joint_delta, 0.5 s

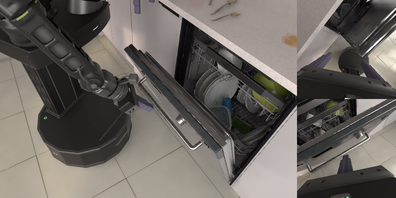R joints 18 43 5 119 -70 -15 11, 542 -121 746, 45 48 -75, 68 -73 -6, 0. L joints -15 -9 -8 137 -26 57 22, 332 214 943, 0 0 -100, 0 -100 0, 110. Torso joints 526. Camera 775 -554 1340, -32 59 -74, 87 49 1

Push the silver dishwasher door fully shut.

R502597520405435429468501 L500500501500500501501500
